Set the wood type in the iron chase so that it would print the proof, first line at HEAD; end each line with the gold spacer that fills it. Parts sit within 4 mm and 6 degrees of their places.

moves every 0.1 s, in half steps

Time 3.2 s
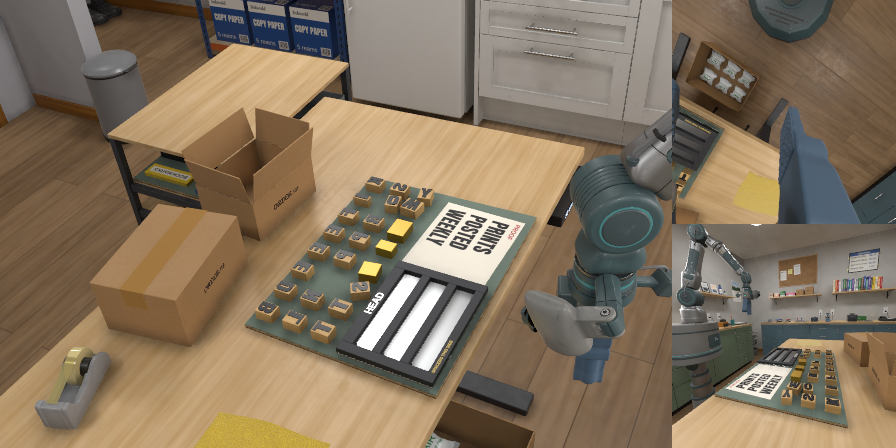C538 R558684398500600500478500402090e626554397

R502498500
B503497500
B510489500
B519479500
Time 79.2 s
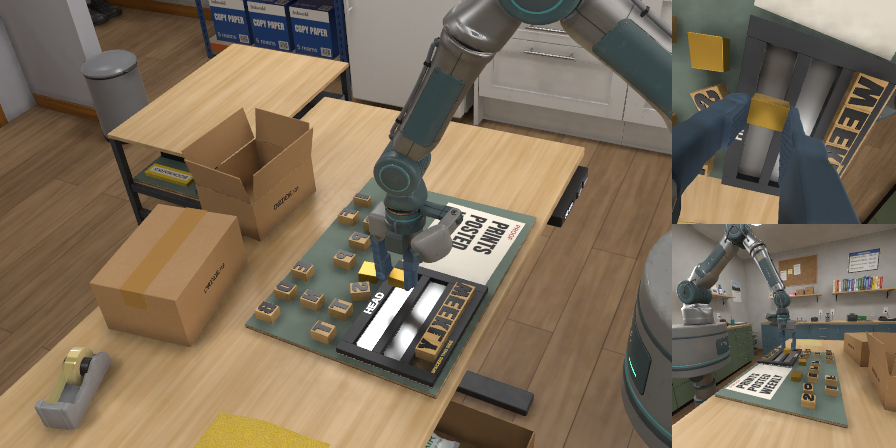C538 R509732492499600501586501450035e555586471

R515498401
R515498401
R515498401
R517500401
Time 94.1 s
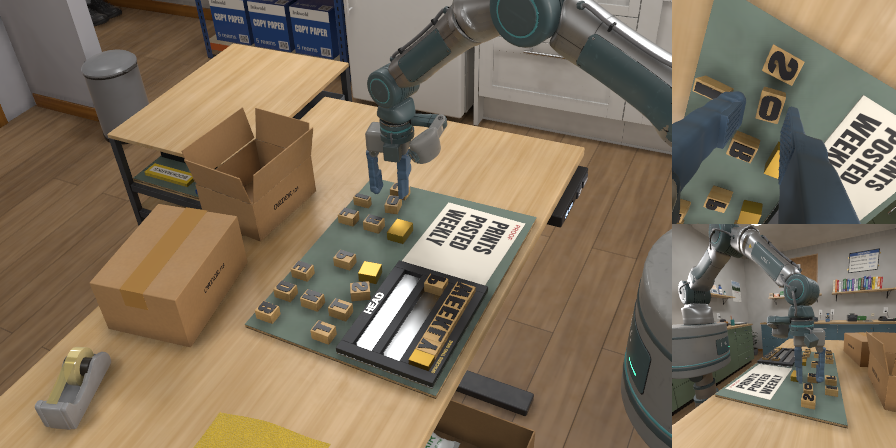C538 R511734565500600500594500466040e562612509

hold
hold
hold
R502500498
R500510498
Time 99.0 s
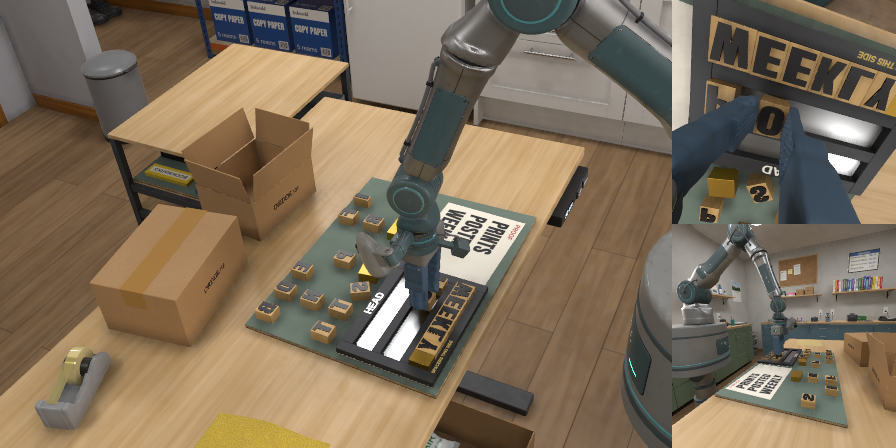C538 R514738487500600501449501414027e553588471

hold
hold
R502498500
hold
R502500500
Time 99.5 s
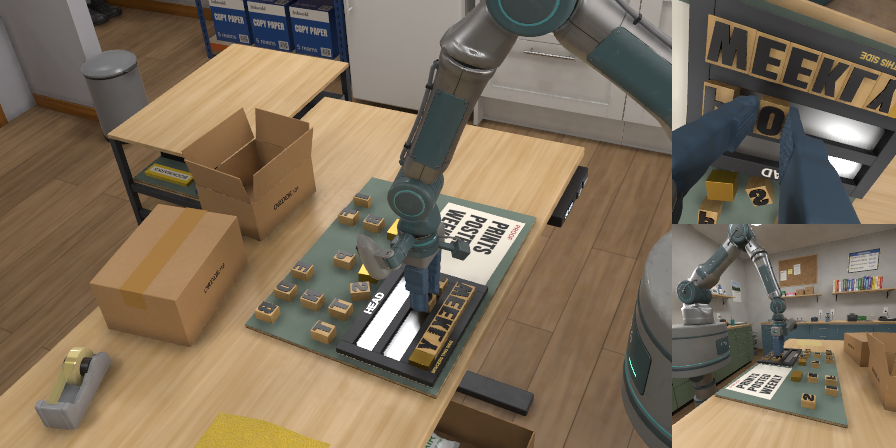C538 R514739487500600501449501414027e552589471

R502502498
hold
hold
hold
R502498500500500500510
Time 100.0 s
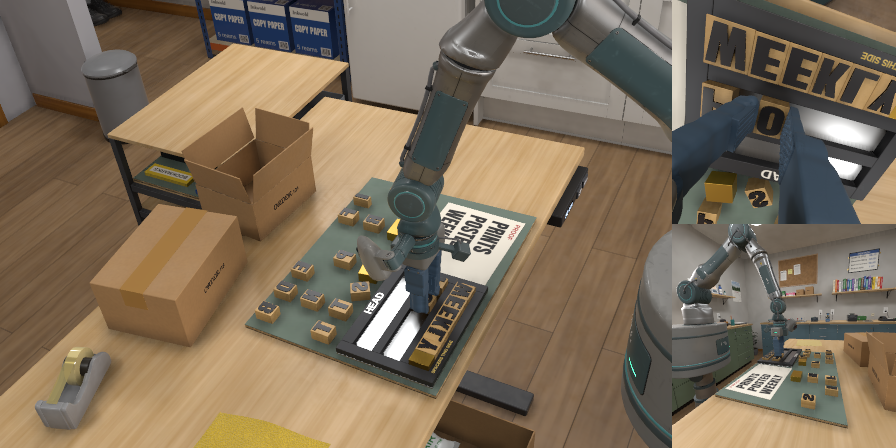C538 R514740487500600501449501414027e552590471

R502498500500500500505
hold
hold
hold
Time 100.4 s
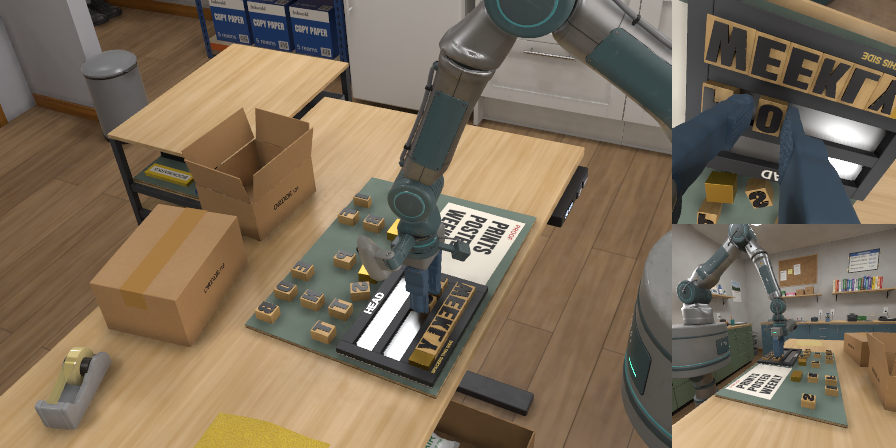C538 R514740487500600501449501414032e552590471

hold
R500496498
R500492498
R500482498
R502468498
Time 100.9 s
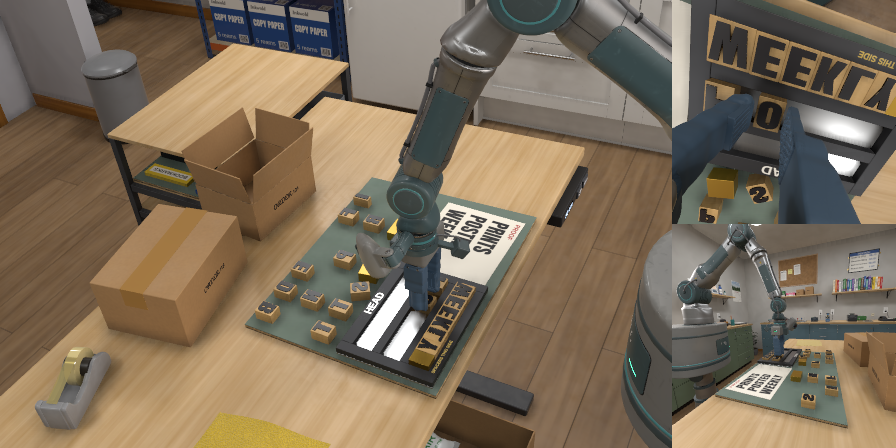C538 R514737487500600501449501414032e553589471

R490464503500492500500
R468474510500482500500
R445486519500470500500
R427490528500460500500
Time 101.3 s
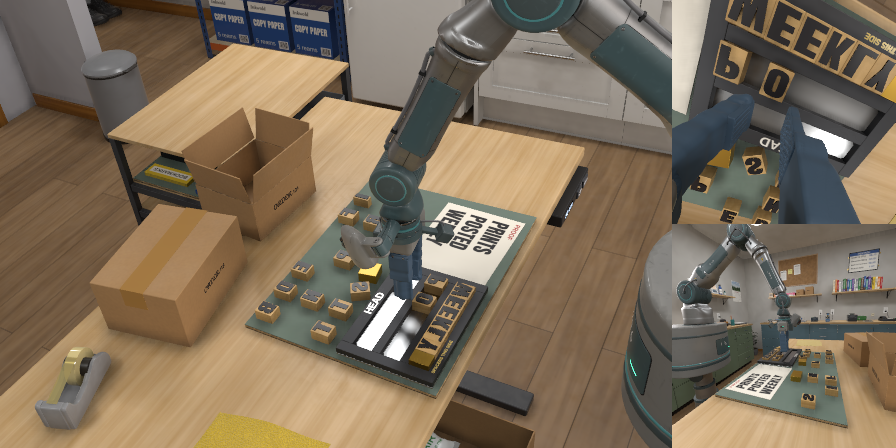C538 R505733490500600501464501407032e553588470

R418492530500454500500
R414496533500452500500
R423502528500456502500
R441508521500466502500
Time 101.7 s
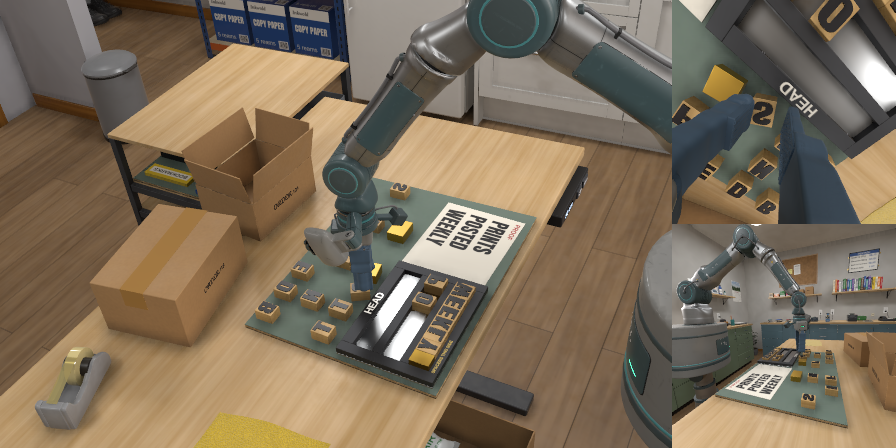C538 R488733497500600500497500400032e547596473

R465510512500480502500
R486504505500492502500
R498498500
hold
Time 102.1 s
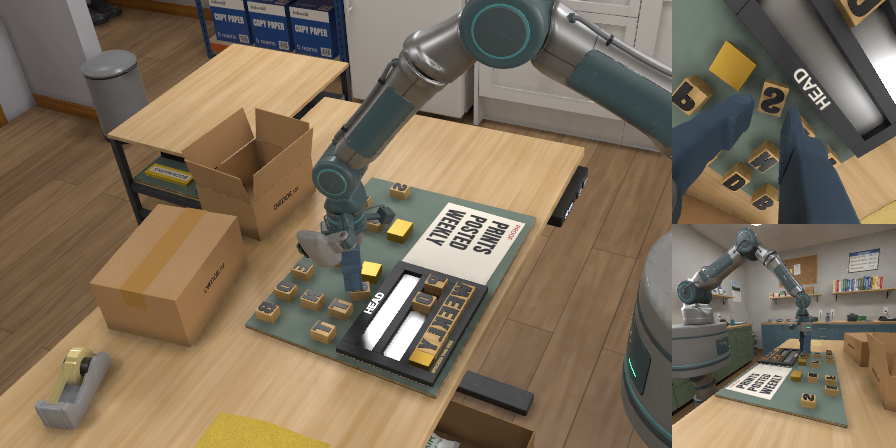C538 R485734498500600500503500400032e545600474

R502498498500500500500
hold
hold
R502510500
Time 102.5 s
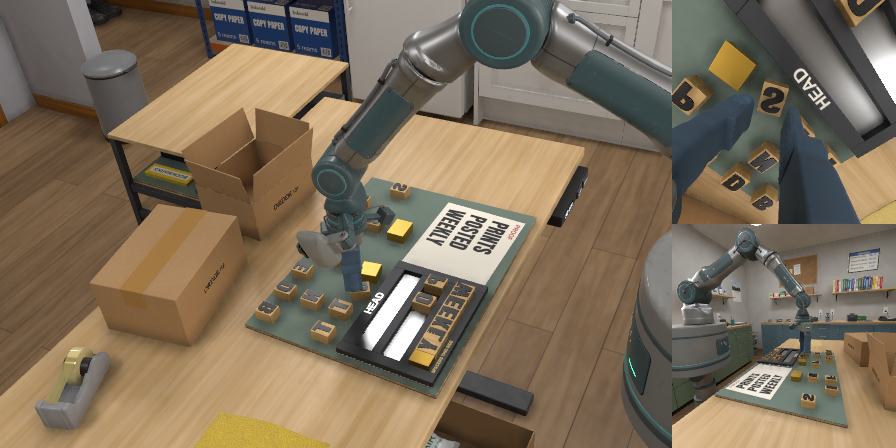C538 R485735498500600500503500400032e545600474

R502524500
R502530500
R502526500
R502516500
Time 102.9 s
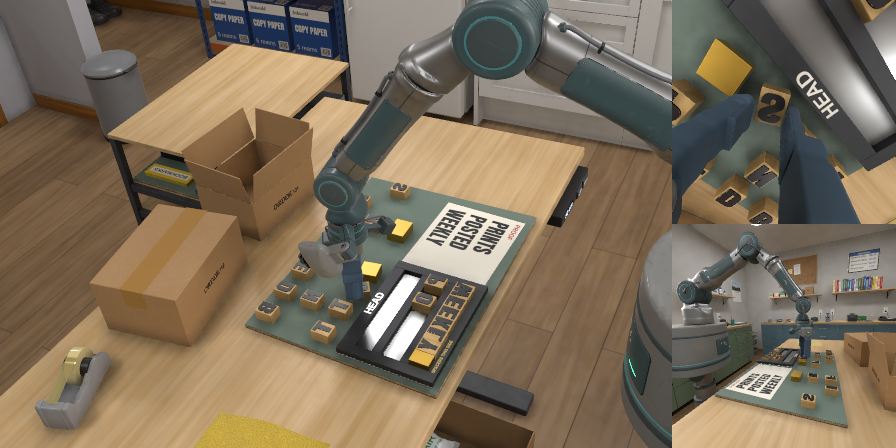C538 R485741499500600500503500400032e543604474

R502510498
R500504498
hold
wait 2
R502496498500500500489
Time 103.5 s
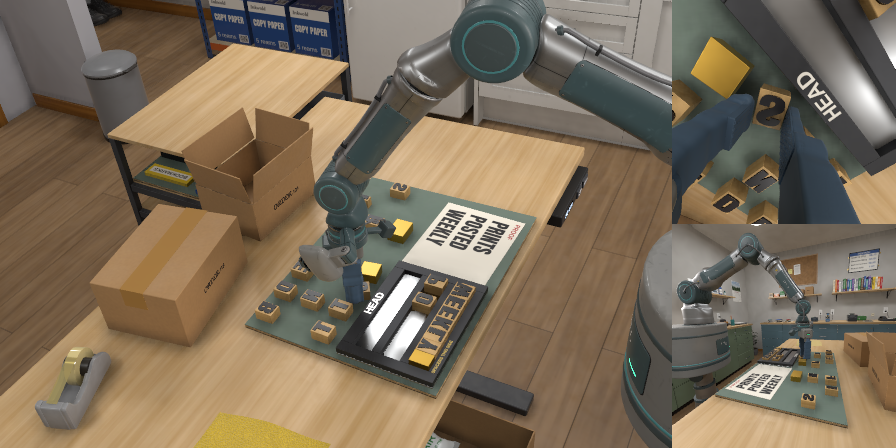C538 R485742499500600500503500400032e542606475

hold
hold
R502498500
hold
hold
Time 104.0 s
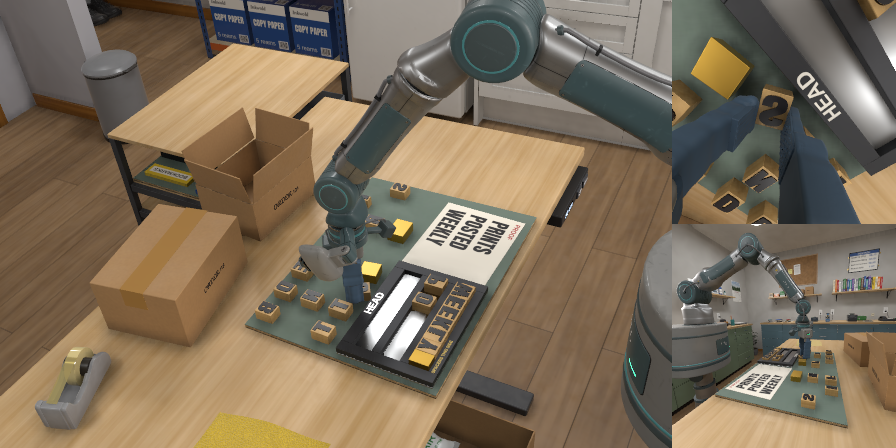C538 R485742499500600500503500400027e542606475

R502490498
R502476498502500500490
R502462498
R502458498500500500500
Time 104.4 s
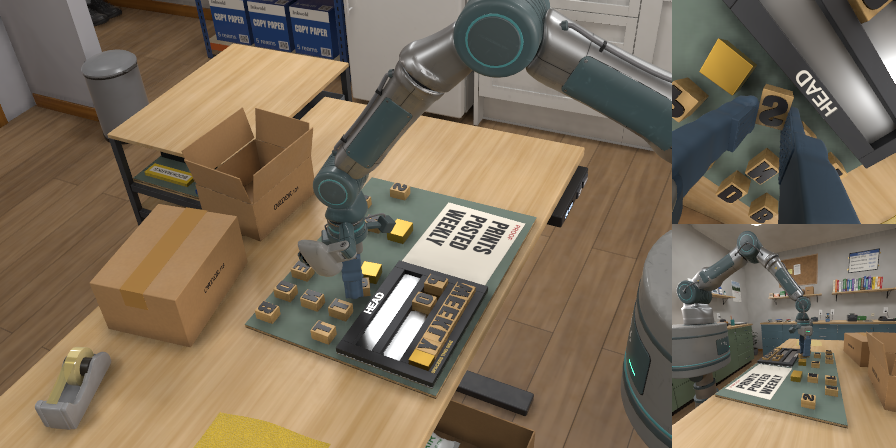C538 R485738499500600501503501400027e544603474

R510462491498506500500
R525474477500518500500
R542484458500530500500
R555488441500540500500
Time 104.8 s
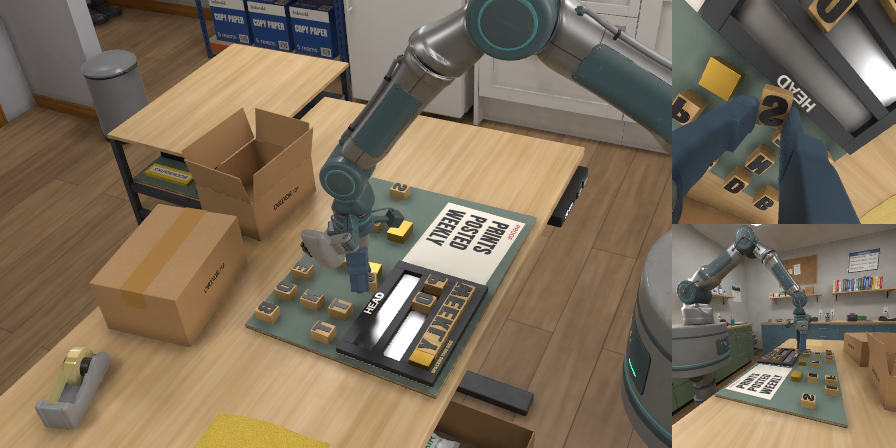C538 R489733494500600500491500400027e547596471

R561492437500546500500
R563498435500548500500
R557506443498544498500
R544510456498534498500
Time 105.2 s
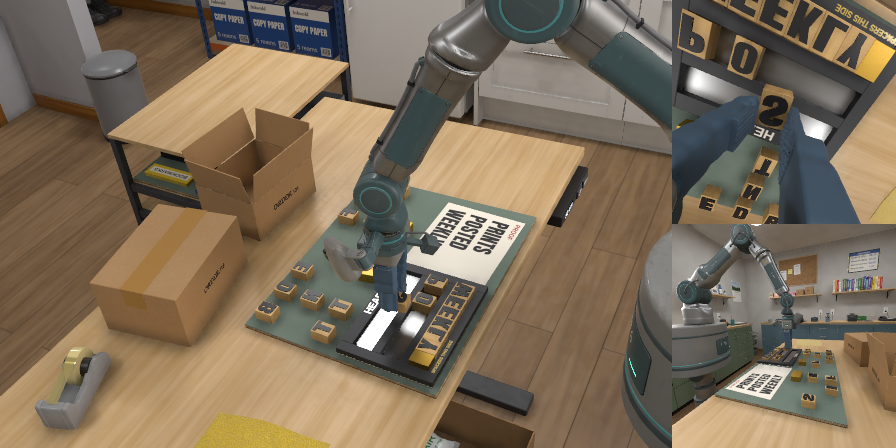C538 R502732481500600501458500409027e551588465

R529510472500520500500
R513504487500508500500
hold
hold
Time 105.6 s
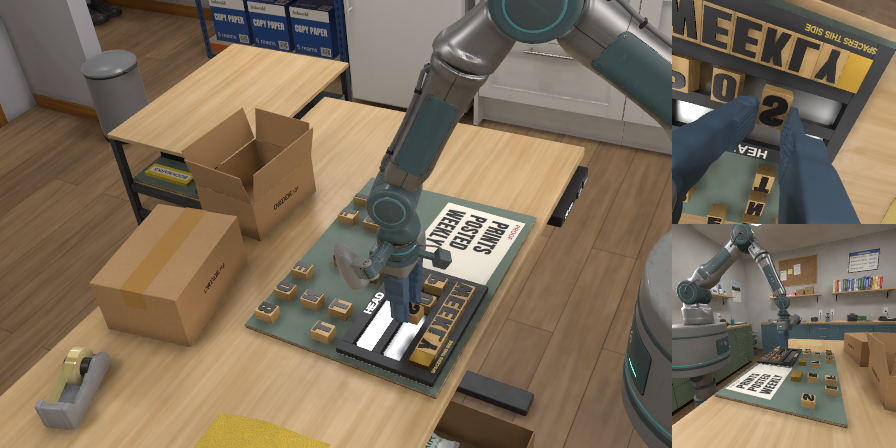C538 R505734477500600500450500413027e551587463

R502498500
R502504500
R500516500
R500522500
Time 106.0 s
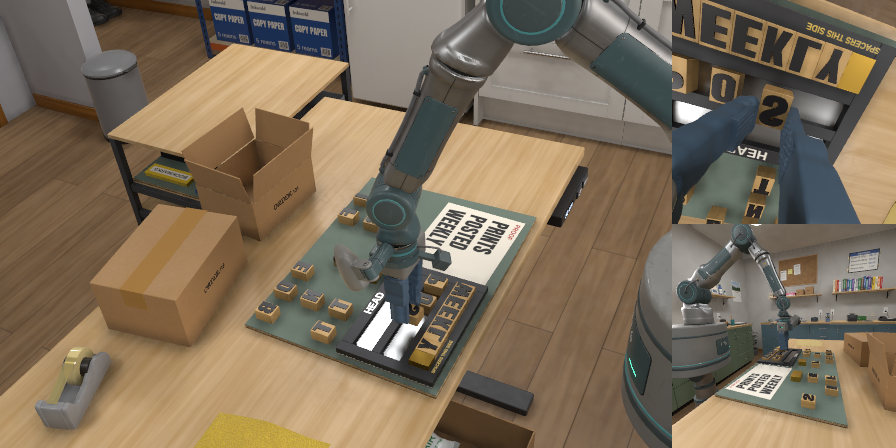C538 R505735477500600500450500413027e550589463

R502522500
R502514500
R502508500
hold
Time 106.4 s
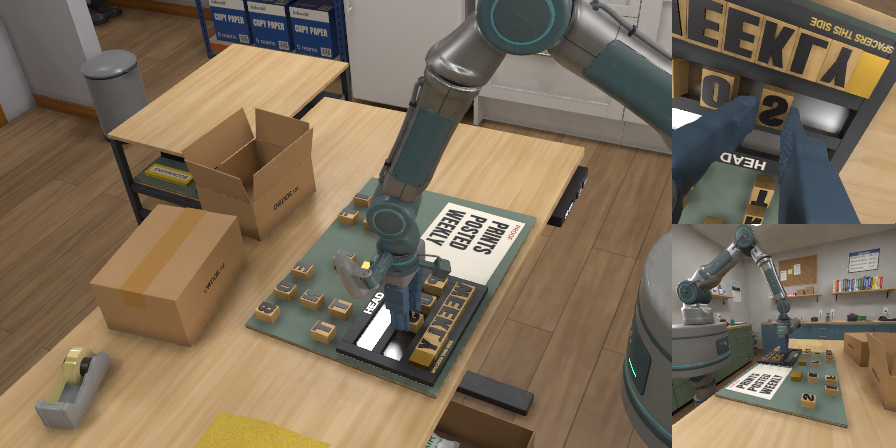C538 R505740477500600500450500413027e548591464

hold
hold
R500498498500500500510
R500498498500500500505
hold
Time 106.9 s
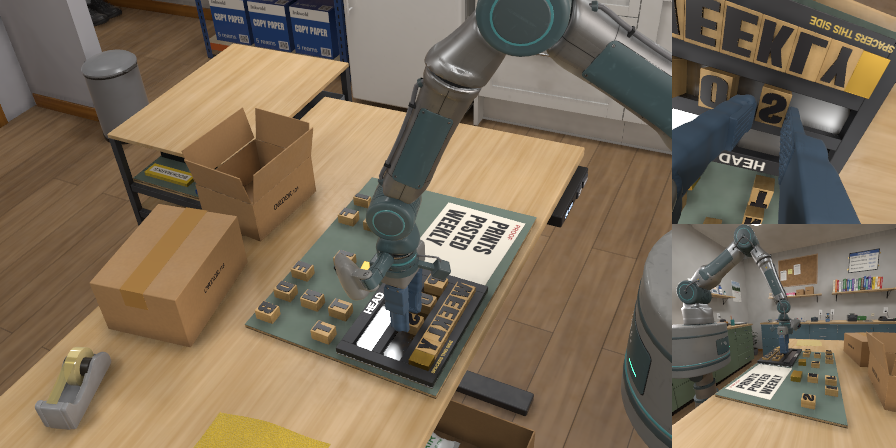C538 R505740477500600500450500413032e548592464

hold
R502494500
R502492500
R502482498
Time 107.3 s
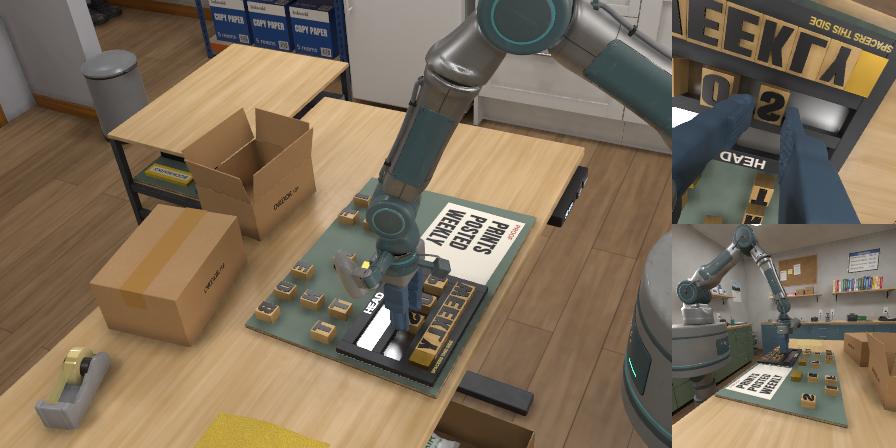C538 R505739477500600500450500413032e548591464

R502468498
R494466498500490500500
R482476497500470500500
R466486496500448500500
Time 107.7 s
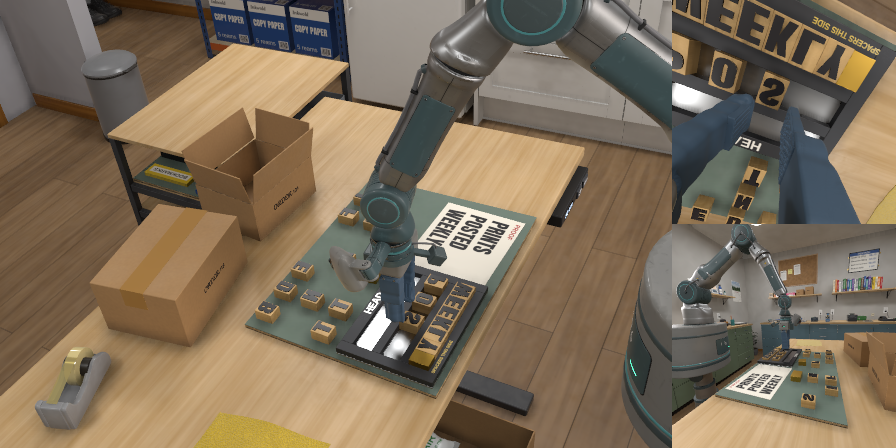C538 R503734477500600500459500409032e550588463

R452488497500430500500
R448490497500420500500
R446494497500416500500
R446496495500416500500
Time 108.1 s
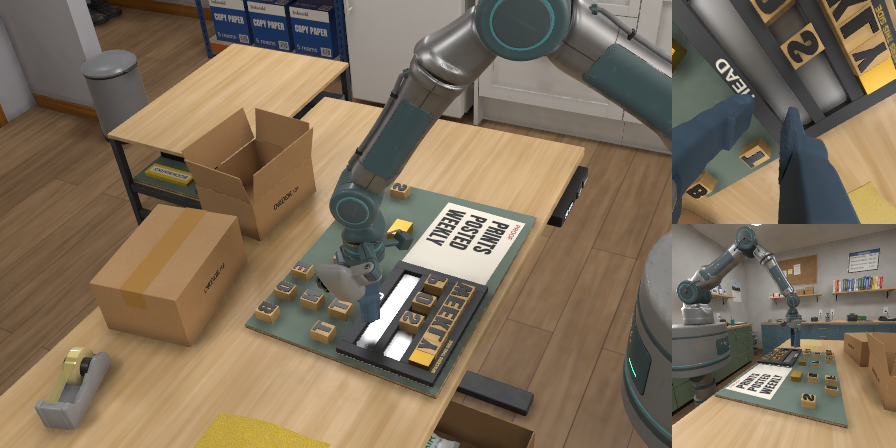C538 R490732476500600500521500402032e547592461

R446498495500418500500
R446498495500418502500
R448500497500418502500
R454504496500426500500
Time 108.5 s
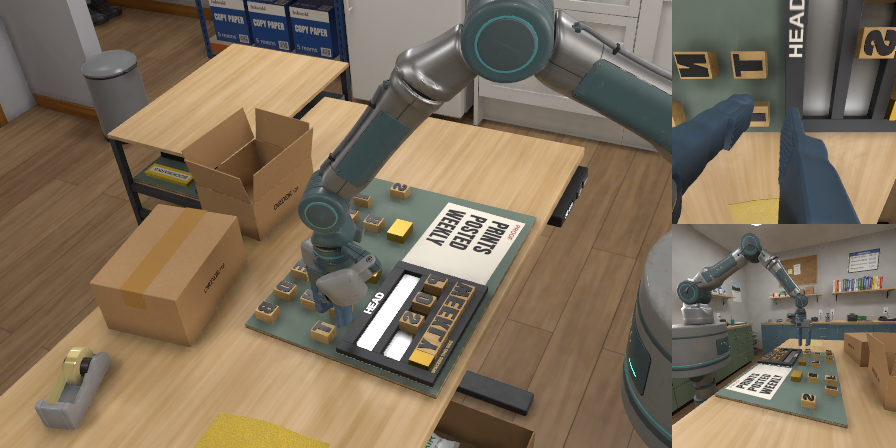C538 R478733476500600500573500432032e543598460

R464510496500442500500
R478510497500464502500
R492502498500484502500
hold
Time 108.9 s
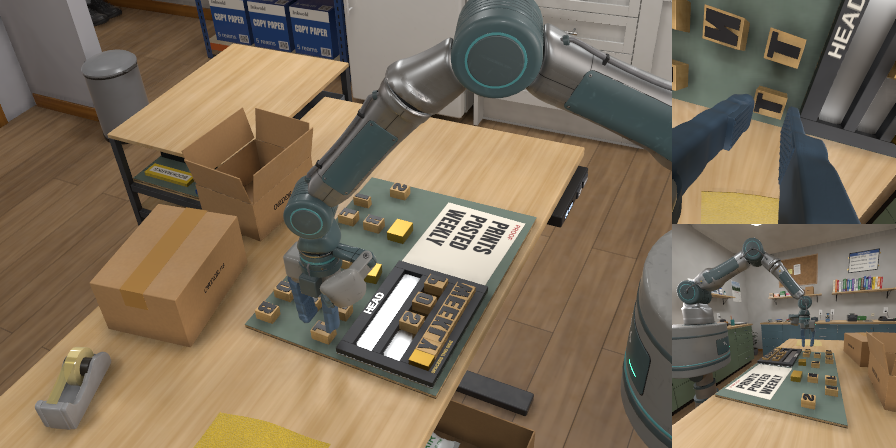C538 R474734475500600500587500450032e540602460

R502496500
hold
R502498500500500500508
R502498500
hold
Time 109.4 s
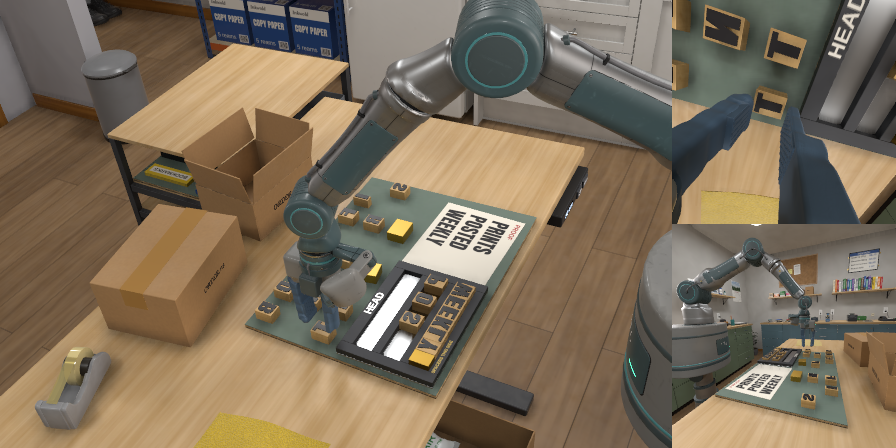C538 R474734475500600500587500450038e540603460

hold
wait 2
R502504500
R502518500
R502528500
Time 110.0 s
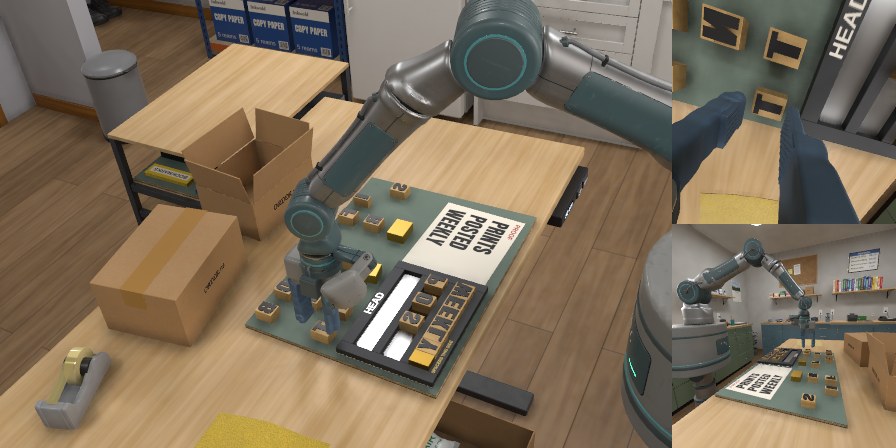C538 R474736475500600500587500450040e539604460

R502528500
R504522498
R504514498
R502508500
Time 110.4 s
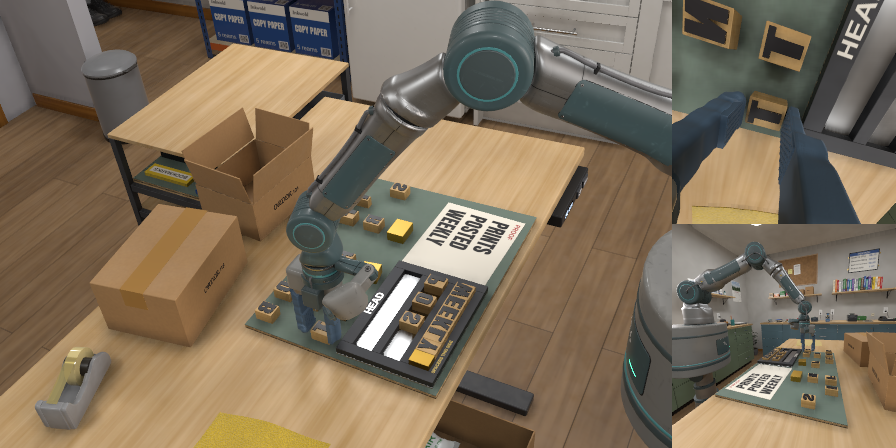C538 R474742475500600500587500450040e537607461

hold
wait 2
R502496498500500500489
hold
hold
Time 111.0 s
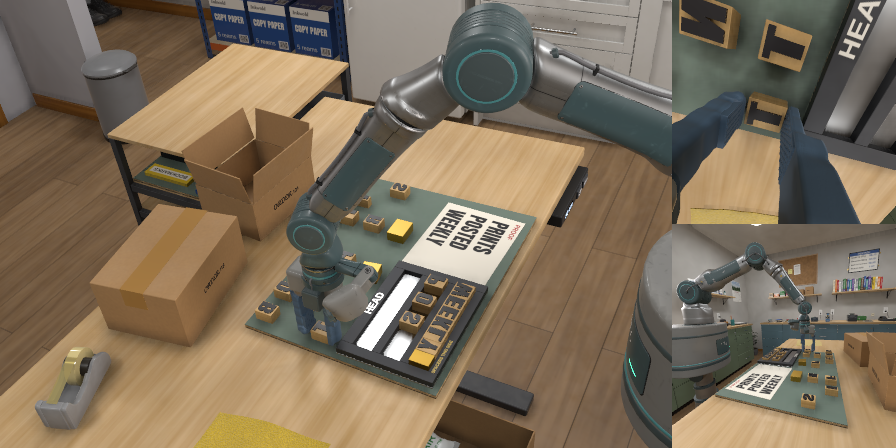C538 R474742475500600500587500450039e537608461

hold
hold
hold
R502482500
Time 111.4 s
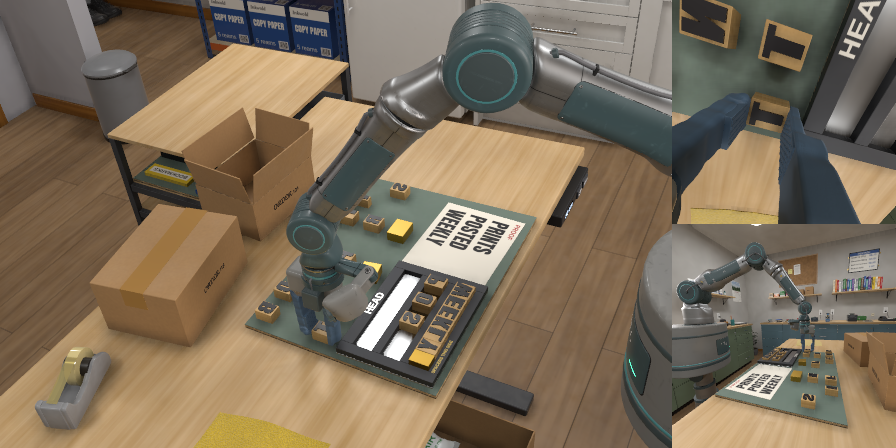C538 R474742475500600500587500450035e537608461

R502456500500502500490
R516444497
R542456494500500500500
R570474490
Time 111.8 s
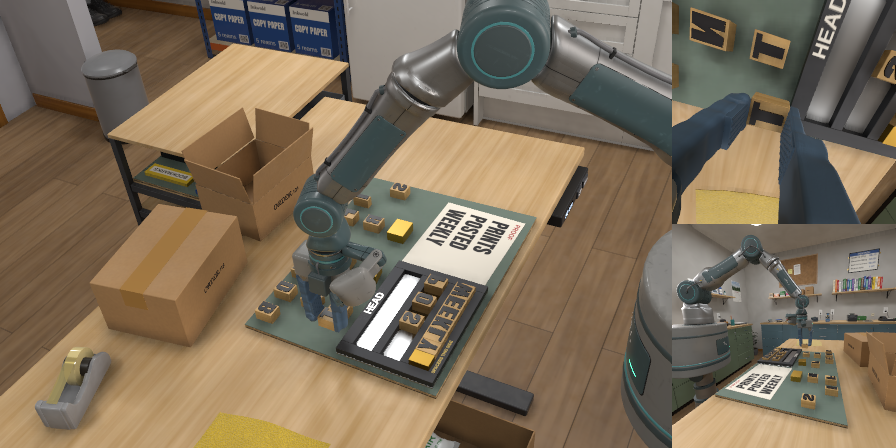C538 R480733474500600500586500450035e541599460

R589486485
R601492483
R605498482
R595504485
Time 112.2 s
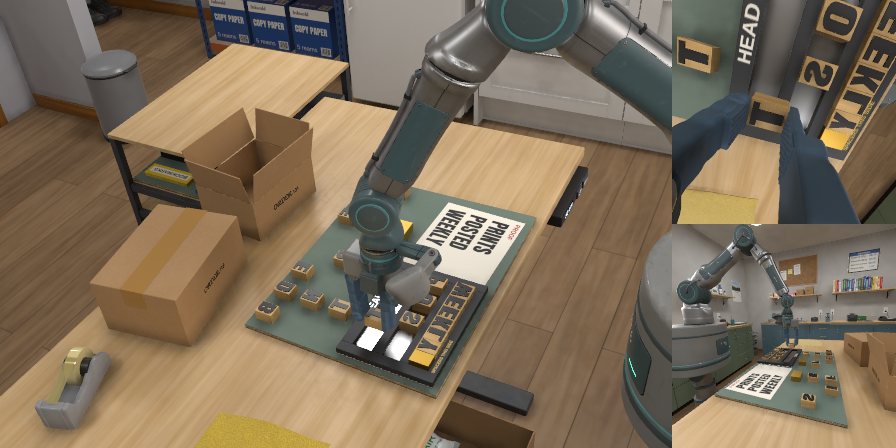C538 R498732471499600500586501450035e549588459

R573510488
R546510492
R520506495
hold
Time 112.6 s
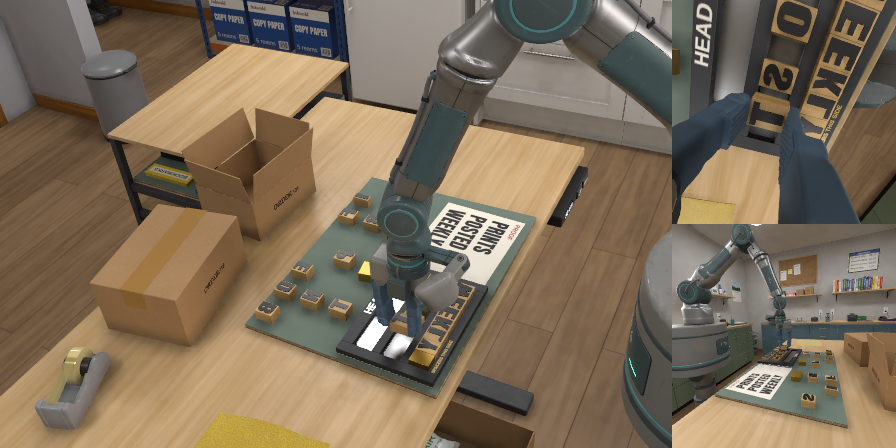C538 R508734469500600500586500450035e551585459

R502498500
hold
hold
R502510502
R502520502
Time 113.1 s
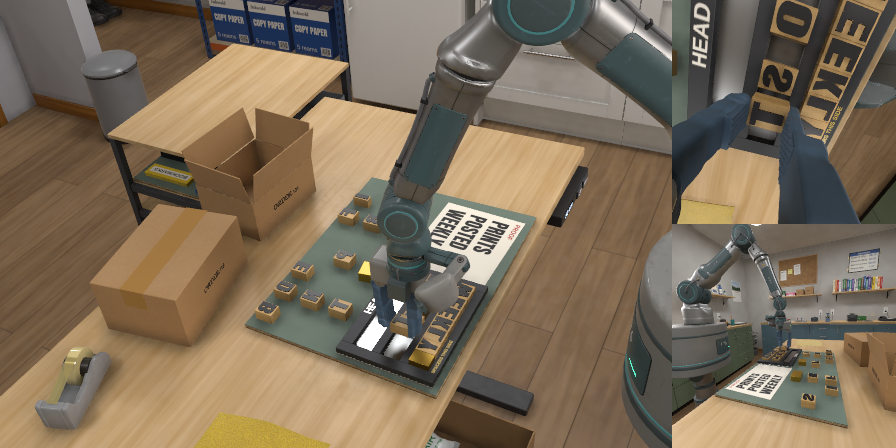C538 R509736469500600500586500450035e551586459

R502524502
R502518502
R509510510
R513506519
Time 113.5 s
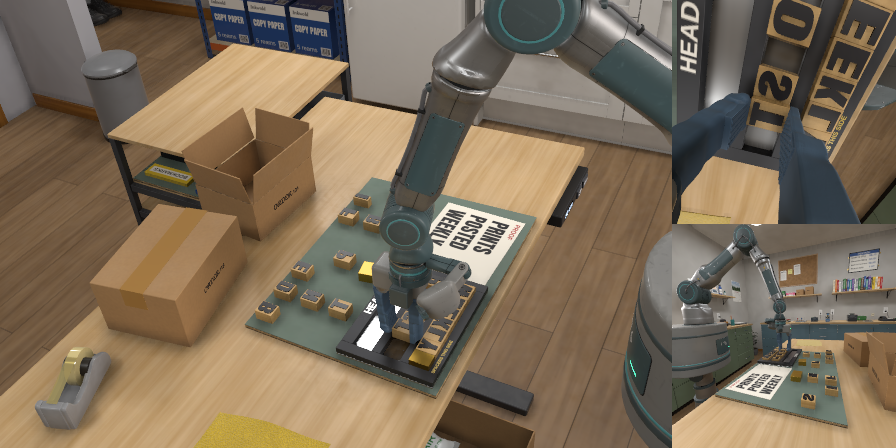C538 R509740471500600500587500450035e549589460

R515500525
R517496525
R515496525
R515498523502500500500
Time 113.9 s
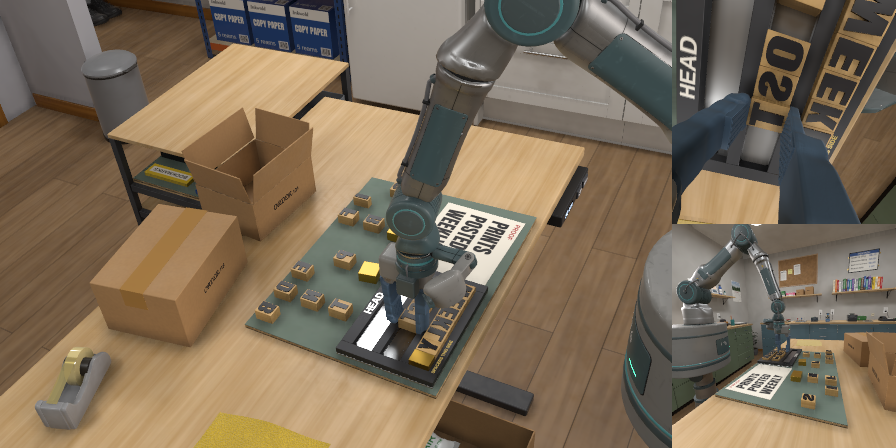C538 R513740476500600500586500450035e550589464

R515498523
R515498523
R513498517
R509498510
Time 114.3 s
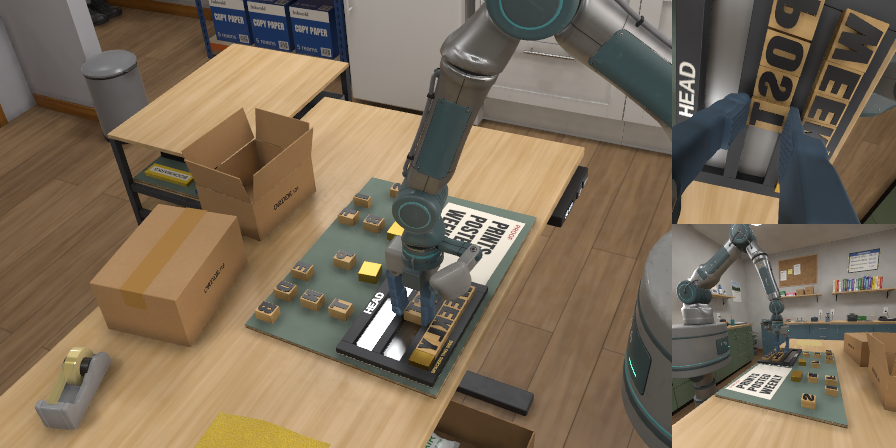C538 R515740480500600500586500450035e551588467

R504498504
hold
hold
R502498500500500500510
R502498500500500500505
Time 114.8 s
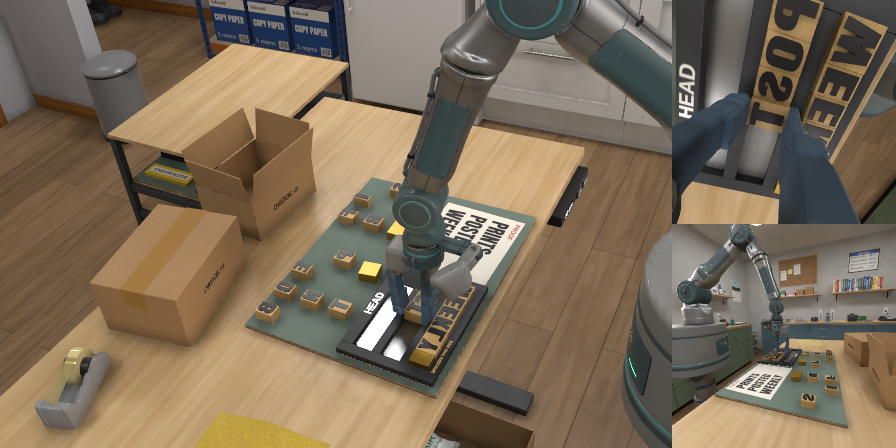C538 R515740481500600500587500450035e551588467

hold
hold
hold
R502494498
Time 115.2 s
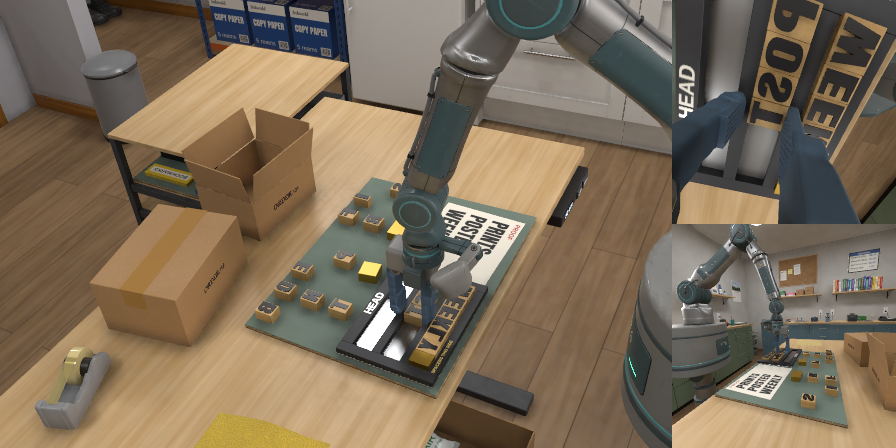C538 R515740481500600500586500450040e551588467

R504484498
R504466498
R494462506
R473472519
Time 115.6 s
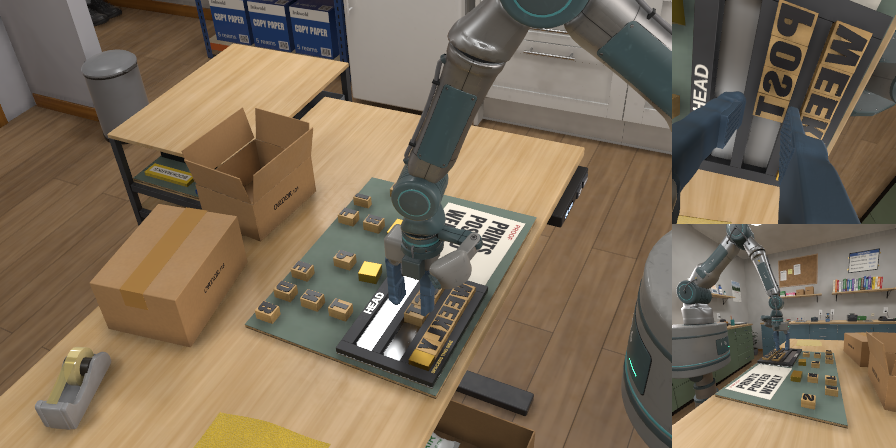C538 R514734482500600500586500450040e554585466

R450486535
R432490546
R425492552
R421492554
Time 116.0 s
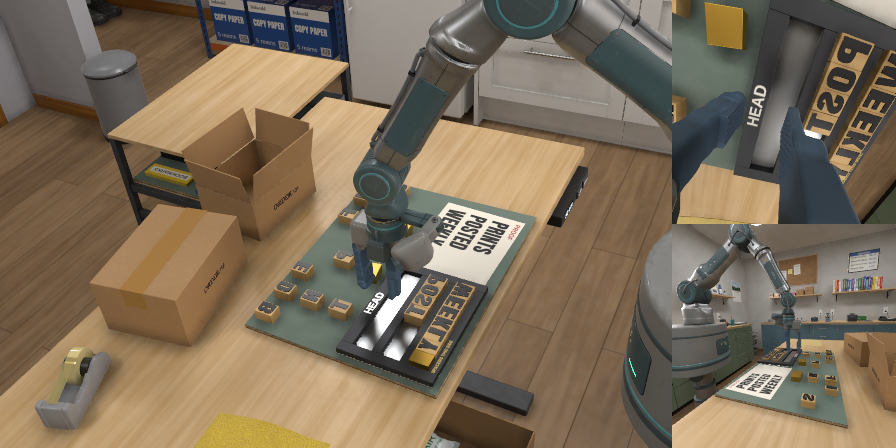C538 R500732492501600500586499450040e552590470

R421496554
R423498554
R423498554
R423496554
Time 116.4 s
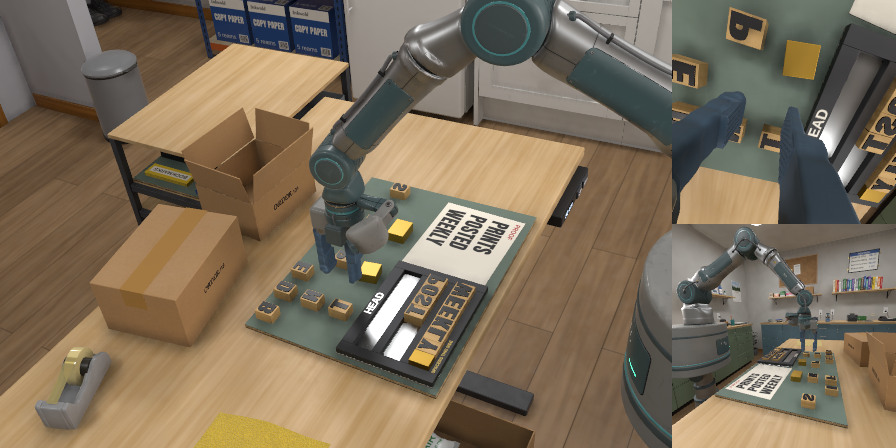C538 R482732504501600500586499450040e546600475

R421496552
R421500552
R430504546
R448510537
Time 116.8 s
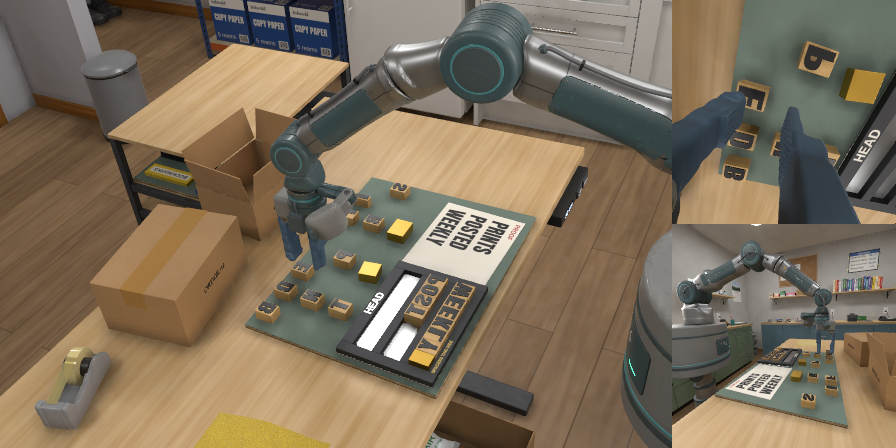C538 R467733515501600500586499450040e540616480

R467508522
hold
R498498500
hold
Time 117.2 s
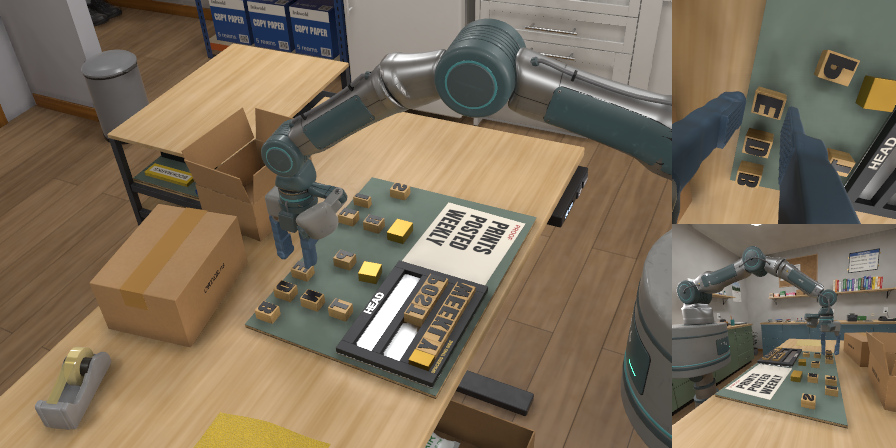C538 R464734517500600500586500450040e538622482

R502498498
R502504498
R502518496
R502528496
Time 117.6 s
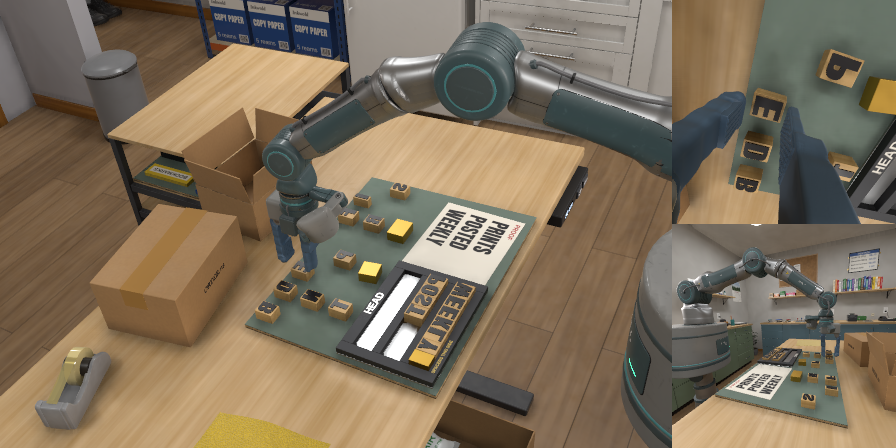C538 R464737517500600500586500450040e538623482

R502528498
R502520500500500502500
R502514498
R502506498
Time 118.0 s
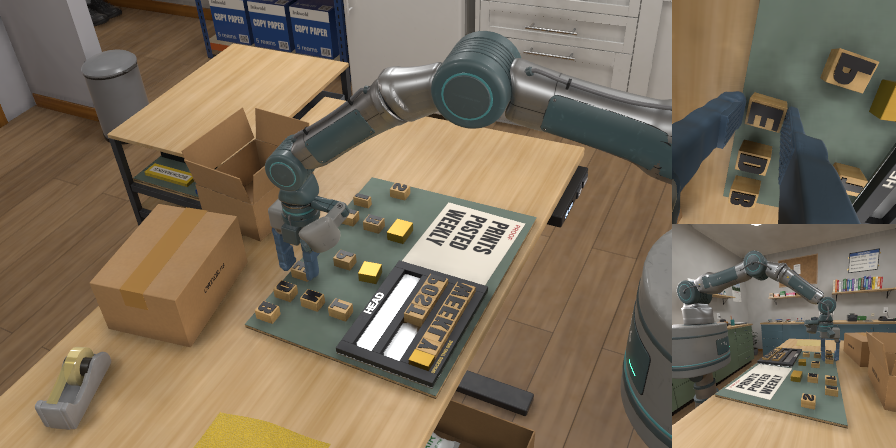C538 R464742517500600500586500450040e537627482

hold
hold
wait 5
R502496496500500500489
hold
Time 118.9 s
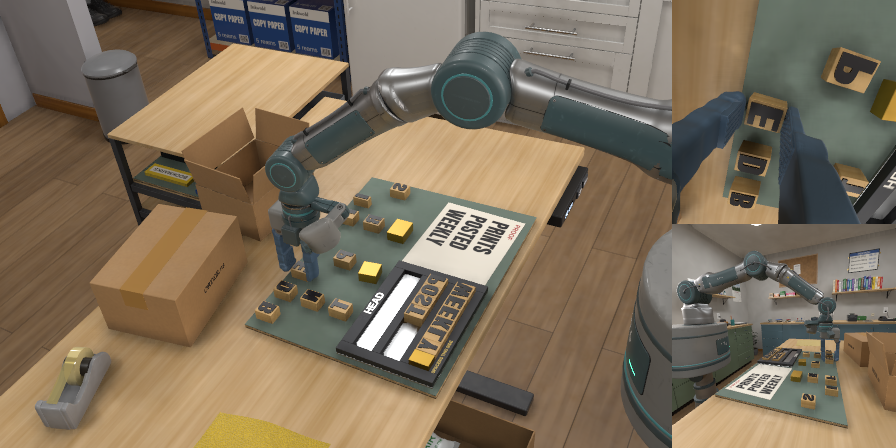C538 R463742517500600500586500450040e537627482

R502496498
hold
hold
hold
R502482498
